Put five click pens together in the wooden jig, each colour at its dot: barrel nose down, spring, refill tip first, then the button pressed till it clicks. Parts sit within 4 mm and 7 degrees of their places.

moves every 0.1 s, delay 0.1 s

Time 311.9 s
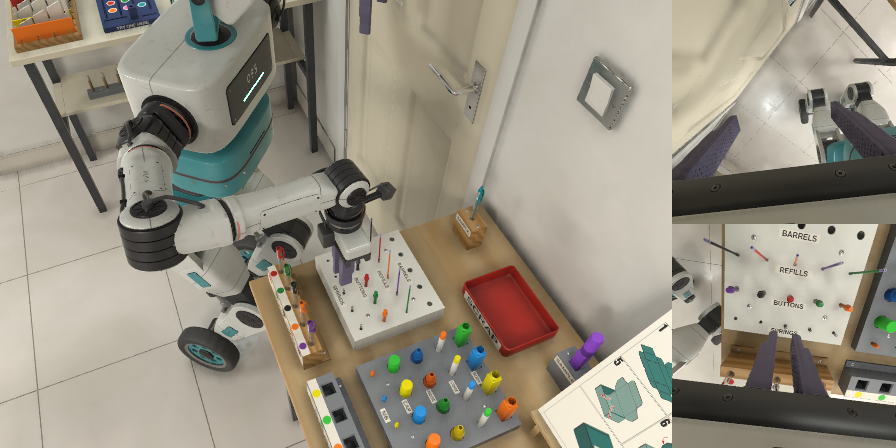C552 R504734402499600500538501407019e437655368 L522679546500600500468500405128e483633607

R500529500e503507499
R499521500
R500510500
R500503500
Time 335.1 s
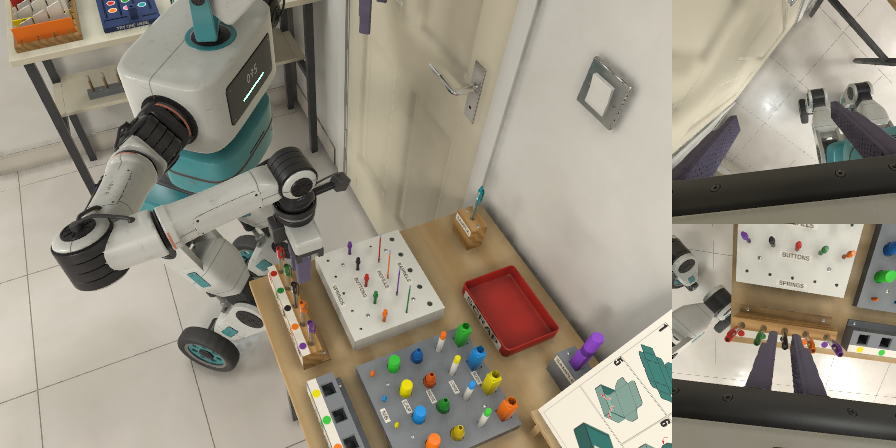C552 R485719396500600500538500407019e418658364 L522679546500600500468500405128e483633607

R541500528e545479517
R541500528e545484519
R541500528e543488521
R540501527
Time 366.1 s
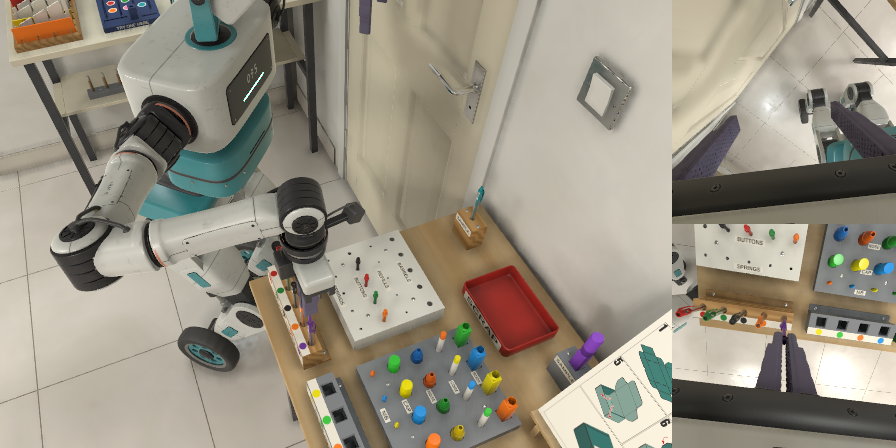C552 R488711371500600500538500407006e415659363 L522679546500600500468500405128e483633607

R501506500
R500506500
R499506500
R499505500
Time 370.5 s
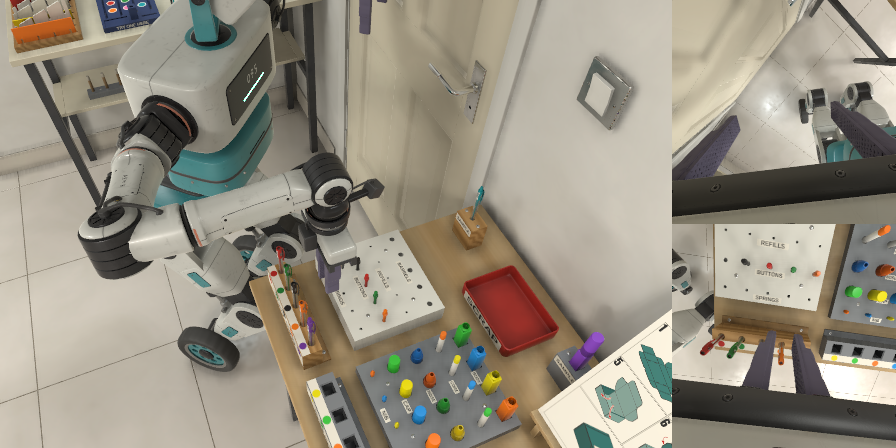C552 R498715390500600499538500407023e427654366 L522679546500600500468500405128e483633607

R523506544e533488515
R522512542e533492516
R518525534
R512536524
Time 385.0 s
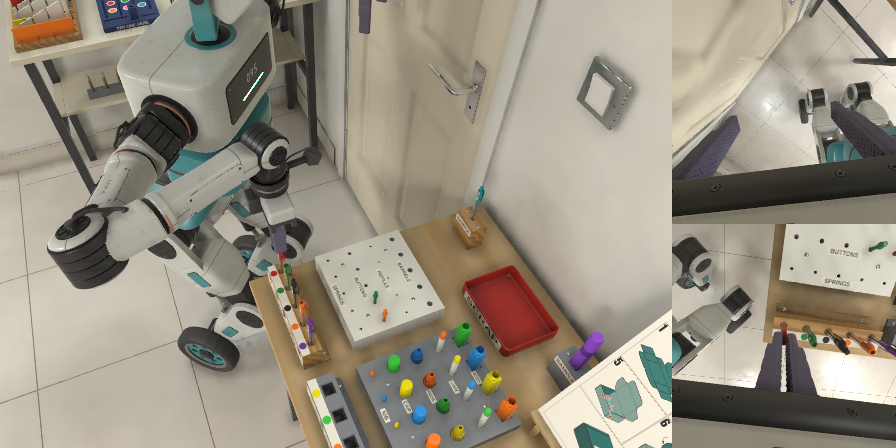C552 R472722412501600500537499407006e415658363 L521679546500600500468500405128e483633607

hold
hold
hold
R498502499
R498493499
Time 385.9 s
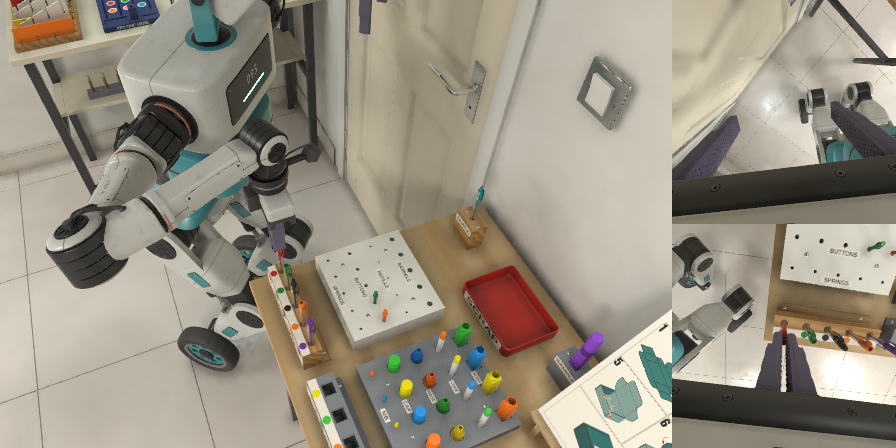C552 R472720412500600500538500407006e415658364 L522679546500600500468500405128e483633607

R500505500
R500509500
hold
hold
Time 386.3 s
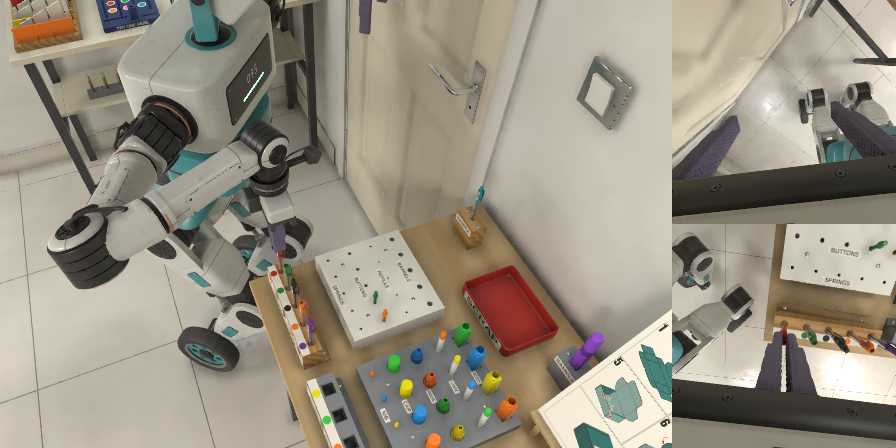C552 R472722412500600500538500407006e415658363 L522679546500600500468500405128e483633607

R500500500
hold
R500500500500500500517
hold
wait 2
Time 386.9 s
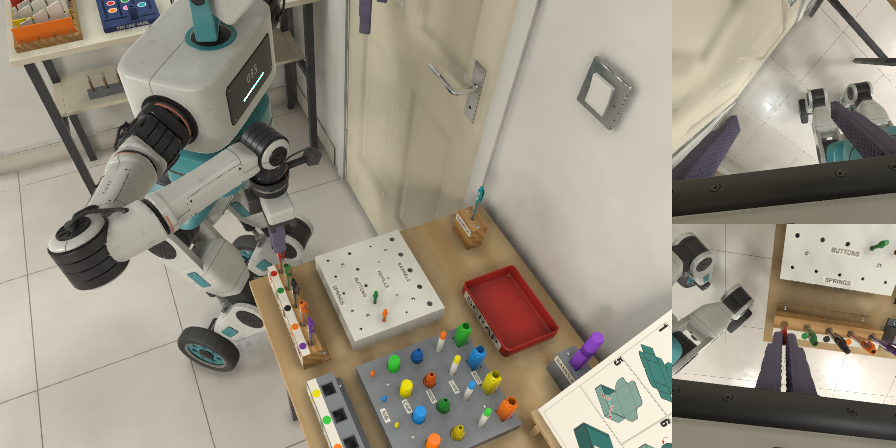C552 R472722412500600500538500407006e415658363 L522679546500600500468500405128e483633607

hold
hold
hold
hold
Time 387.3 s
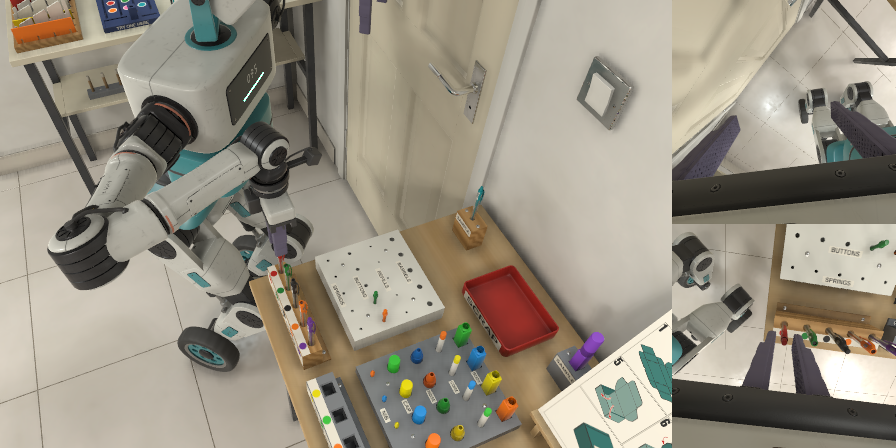C552 R472722412500600500538500407023e415658363 L522679546500600500468500405128e483633607

R502490499
R507481497
R522483493
R537491488e522485506
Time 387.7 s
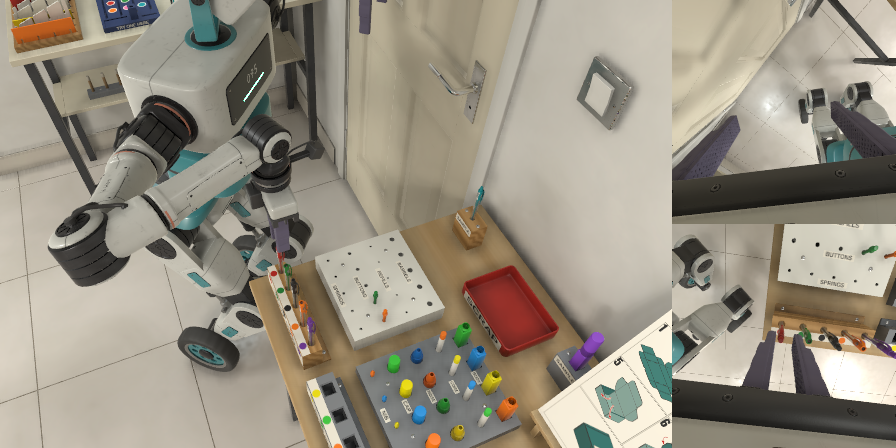C552 R474717411500600500538500407023e415657364 L522679546500600500468500405128e483633607

R545497485e528485508
R547500483e530490508
R548502483e532493509
R549503483e533495510
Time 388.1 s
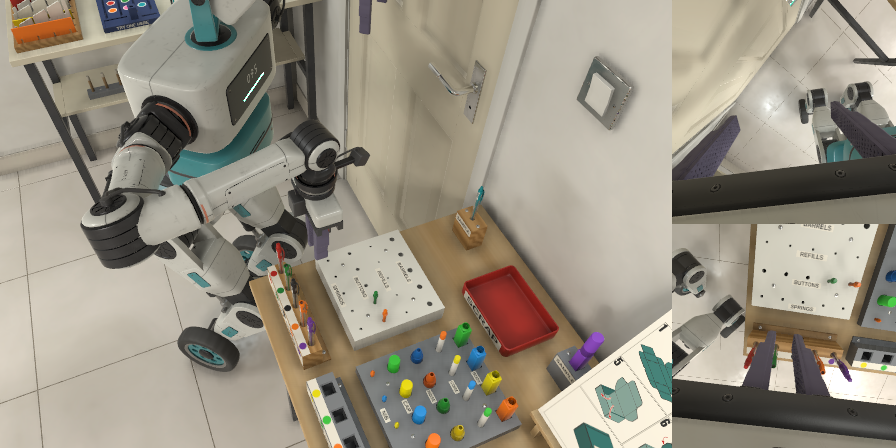C552 R494715405499600500538501407023e427651367 L522679546500600500468500405128e483633607

R548507484e533498511
R545513485
R536525487
R527536490
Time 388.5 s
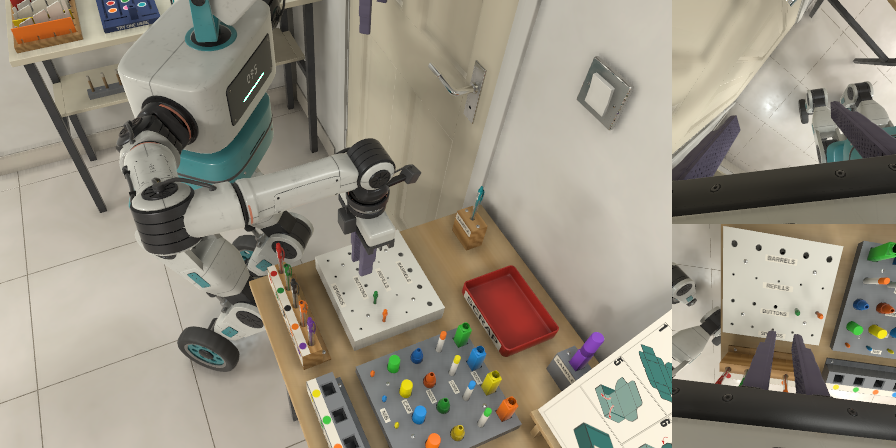C552 R514720398499600500538501407023e442650372 L522679546500600500468500405128e483633607

R515540494
R506537498
R501529500
R499521500
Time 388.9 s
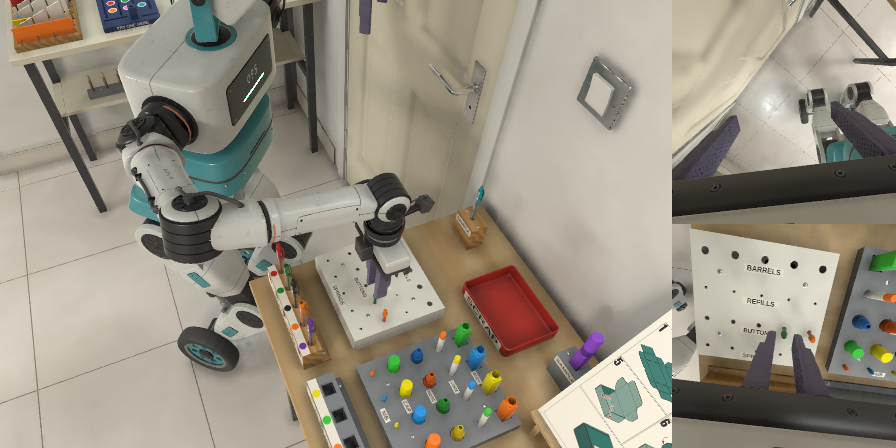C552 R520736396499600500538500407023e449657373 L522679546500600500468500405128e483633607

R499512500
R500504500
hold
hold
R500499500500500500477
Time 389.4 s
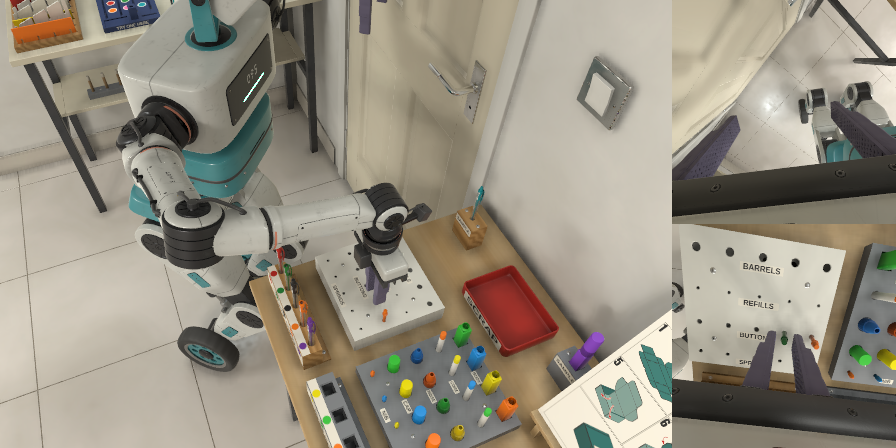C552 R520740396500600500538500407023e450659372 L522679546500600500468500405128e483633607

R500500500
hold
hold
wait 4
R500489500e498493501
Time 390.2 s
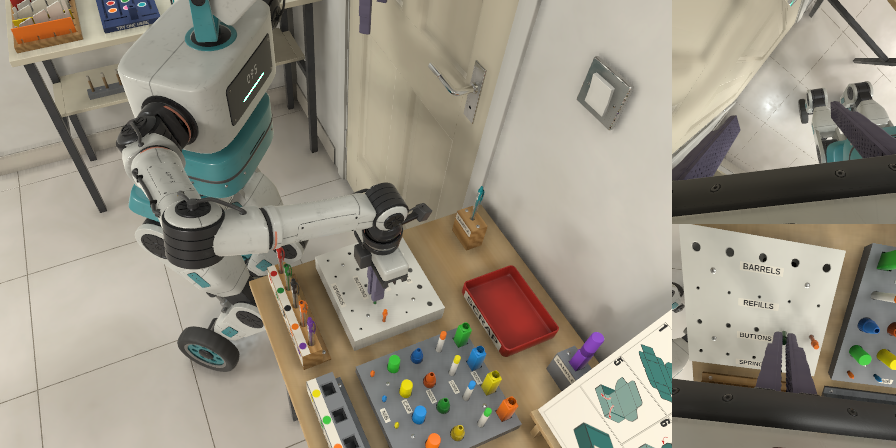C552 R520740396500600500538500407006e450659372 L522679546500600500468500405128e483633607

R500476500e496487502
R500463500
R500454500
R498449500
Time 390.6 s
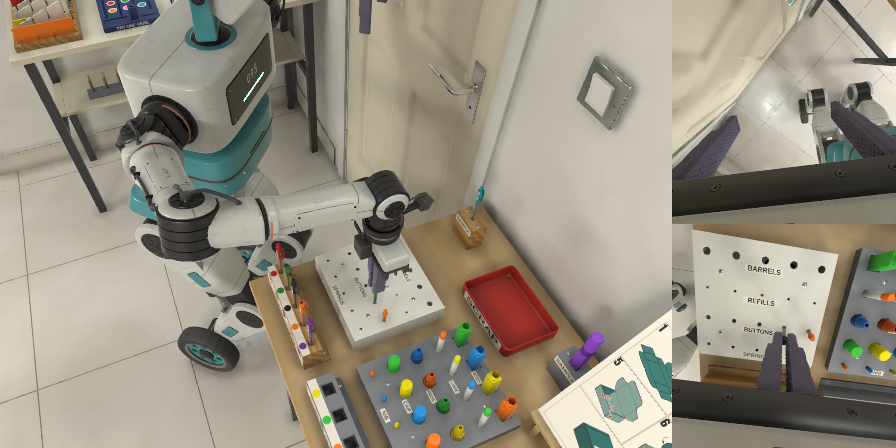C552 R520730396500600500538500407006e448655373 L522679546500600500468500405128e483633607

R493449501
R481454503
R469463504e475486496
R458478506e466493491
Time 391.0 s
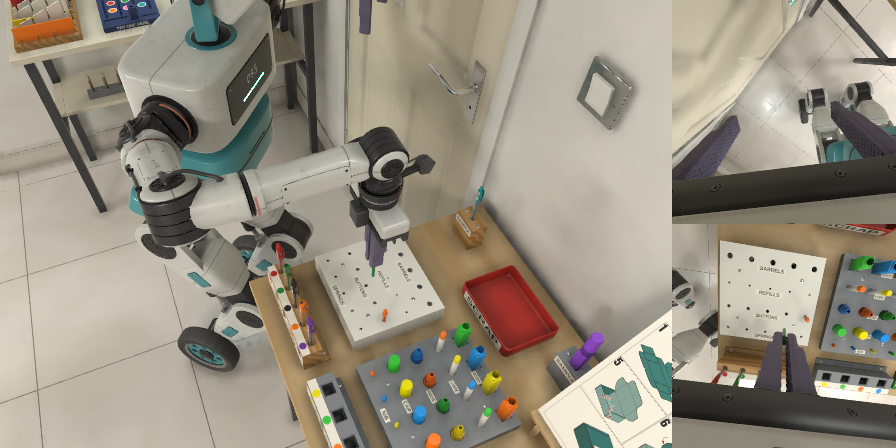C552 R516709397500600500538500407006e444648374 L522680546500600500468500405128e483633607

R450492507e461503486
R447499507e460509485
R448501507e461512487
R451503507e465515490
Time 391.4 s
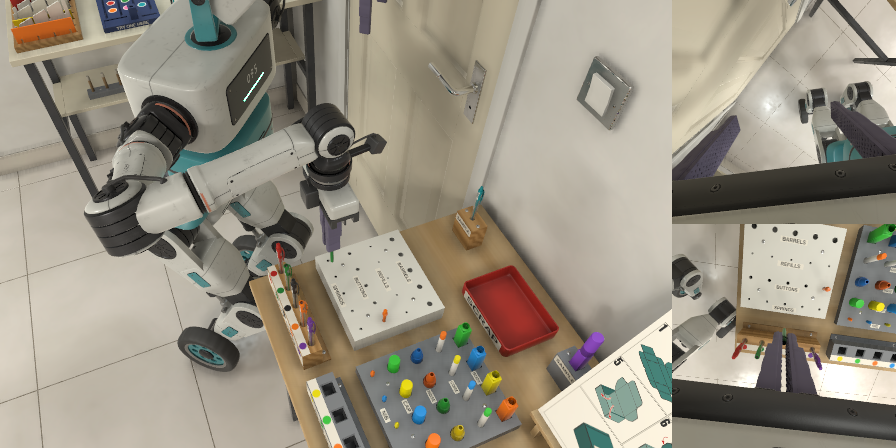C552 R495702399501600499538499407006e427648368 L522679546500600500468500405128e483633607

R457506506e470517492
R472513504e480515494
R486518502
R495513501
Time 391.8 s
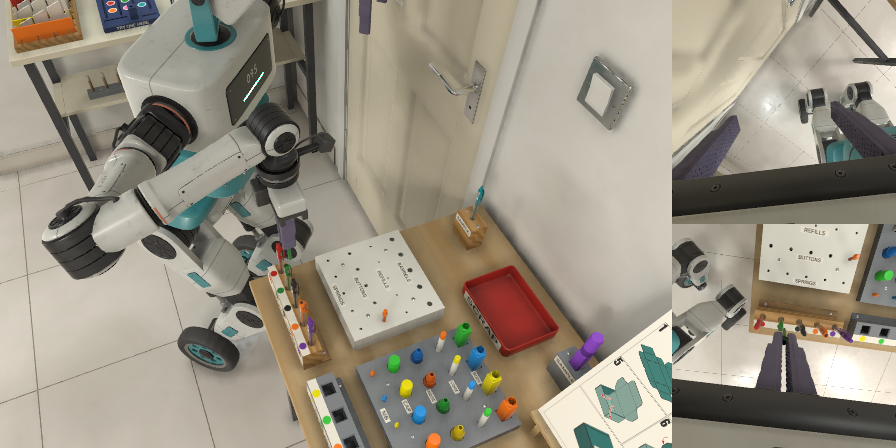C552 R477705402501600500538499407006e414655365 L521679546500600500468500405128e483633607

hold
hold
hold
R500505500
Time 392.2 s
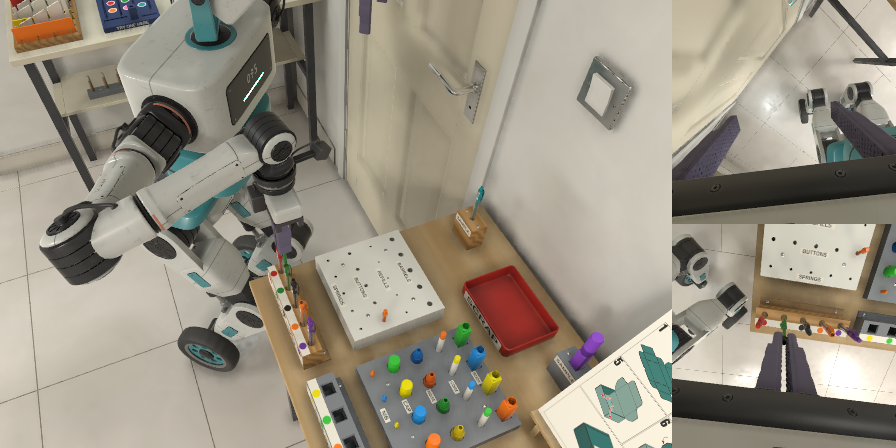C552 R476709402500600500538500407006e413656364 L522679546500600500468500405128e483633607

R500509500
R499509500
R498507499
R498506499
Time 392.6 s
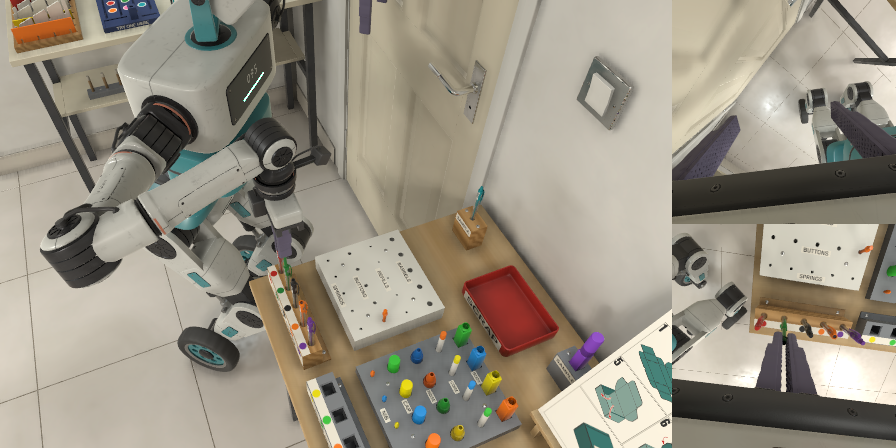C552 R476712402500600500538500407006e413657364 L522679546500600500468500405128e483633607

R500506500
R501506500
R501505501
R501503501
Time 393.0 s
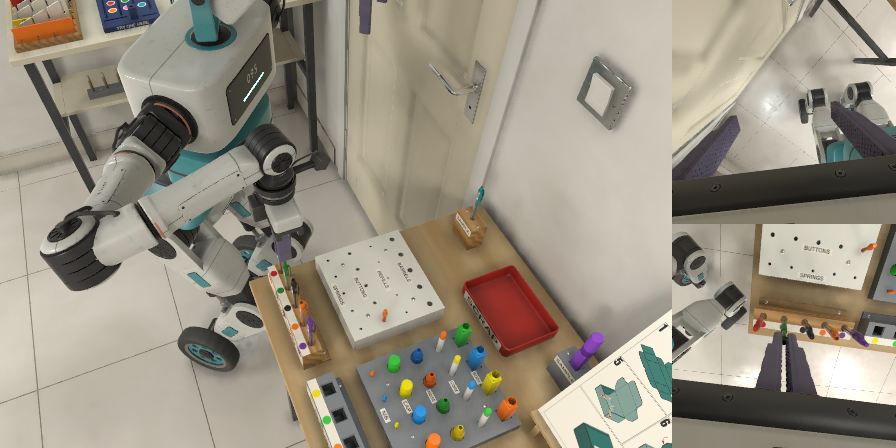C552 R475714402500600500538500407006e412659363 L522679546500600500468500405128e483633607

hold
hold
R500507500
R500515500
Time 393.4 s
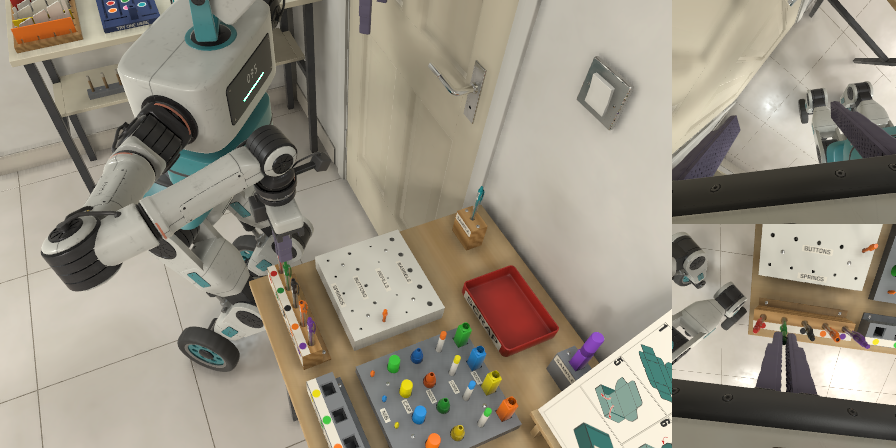C552 R476715402500600500538500407006e412659363 L522679546500600500468500405128e483633607

R500519500
R501520500
R500517500
R499514500
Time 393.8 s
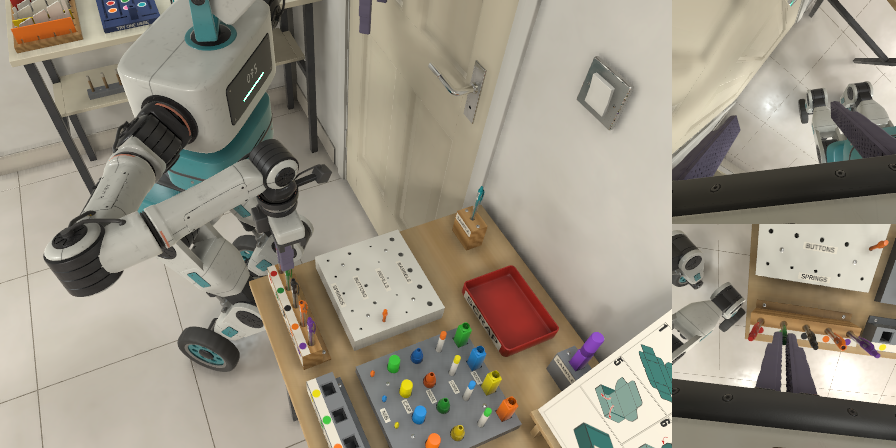C552 R476722402500600500538500407006e412661363 L522679546500600500468500405128e483633607

R499514499
R499514499
hold
hold
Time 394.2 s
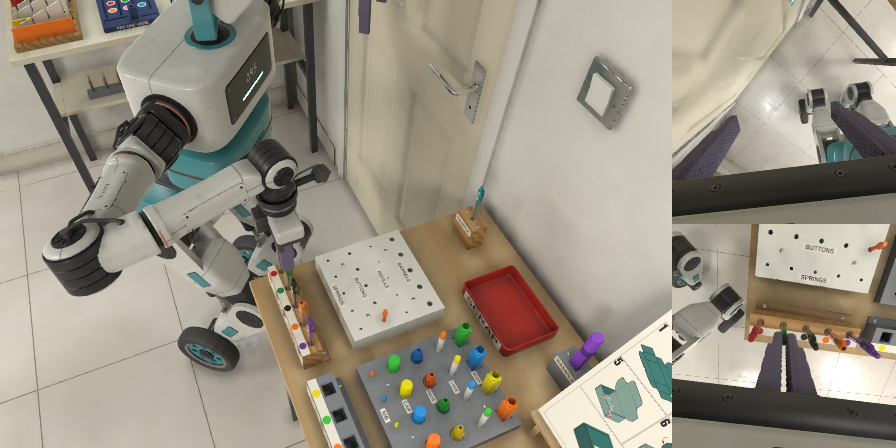C552 R476722402501600499538499407006e412662362 L521680546500600500468500405128e483633607

R498502500
R498492500e500493502
R500491500
R500494500
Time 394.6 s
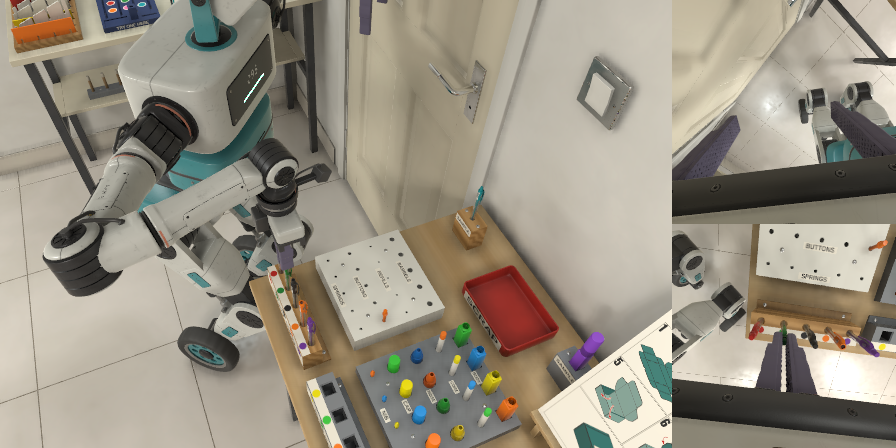C552 R476721402500600500538500407006e412661363 L522680546500600500468500405128e483633607

hold
hold
hold
R500504500
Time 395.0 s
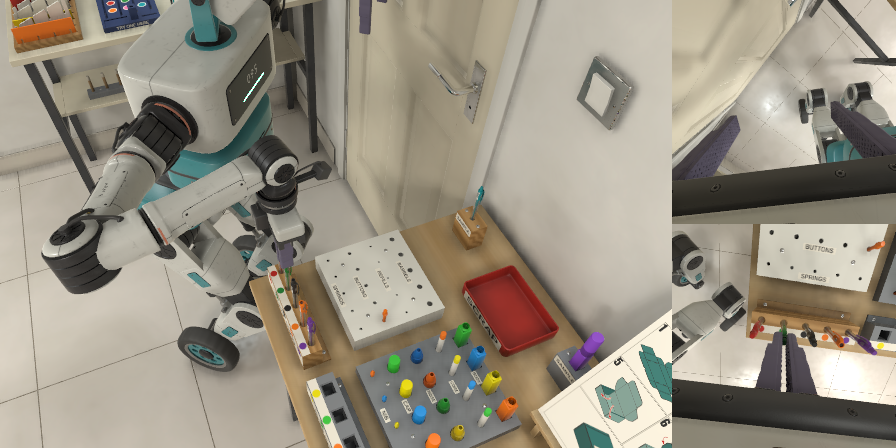C552 R476720402500600500538500407006e412660363 L522679546500600500468500405128e483633607

R500508500
R500506500
hold
hold
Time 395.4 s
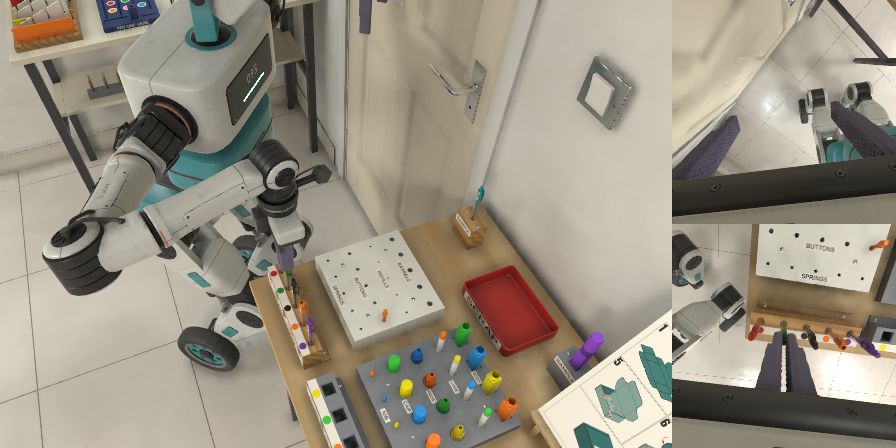C552 R476722402500600500538500407006e412661363 L522679546500600500468500405128e483633607

R499500500500500500517
hold
hold
hold
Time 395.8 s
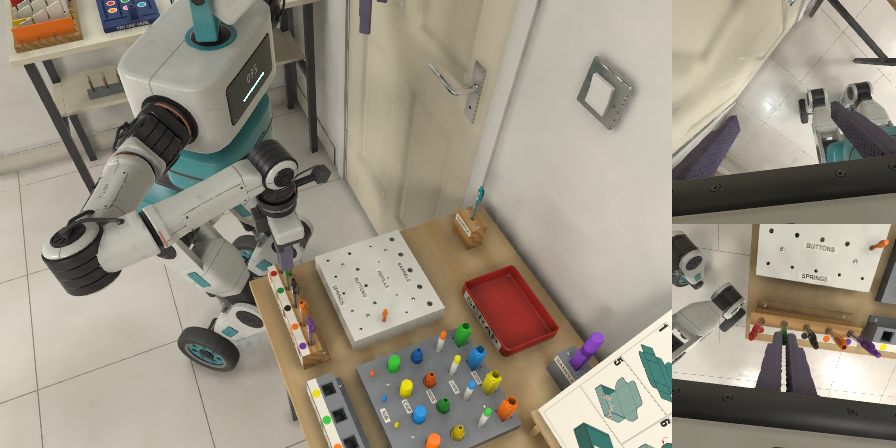C552 R476722402500600500538500407006e412661363 L522679546500600500468500405128e483633607

hold
hold
hold
hold
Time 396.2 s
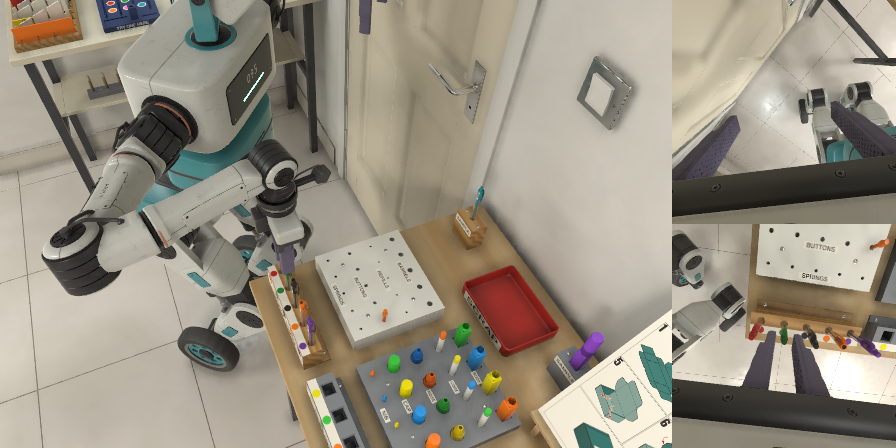C552 R476722402500600500538500407023e412661363 L522679546500600500468500405128e483633607

R503490500
R508481498
R522483492
R536491487
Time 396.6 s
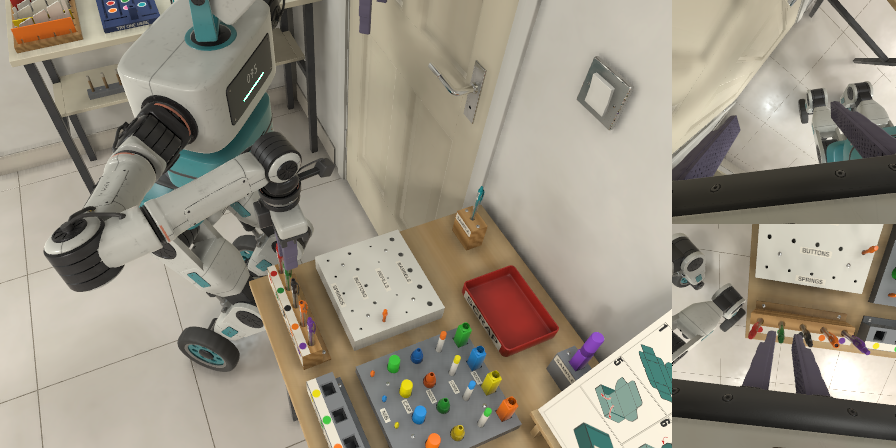C552 R479717401500600500538500407023e413659363 L522679546500600500468500405128e483633607

R545497485
R548500484e534486509
R549501484e535488511
R548503484e536492512
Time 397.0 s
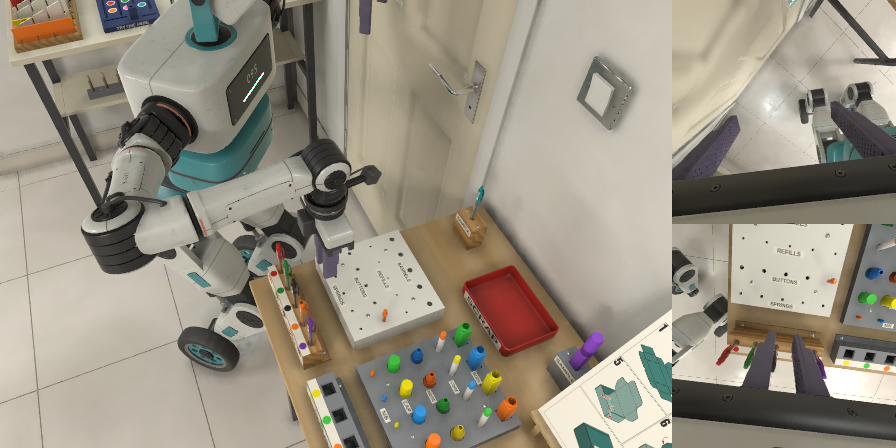C552 R498715394499600500538501407023e427653366 L522679546500600500468500405128e483633607

R548507484
R545513484
R537525487
R527536490
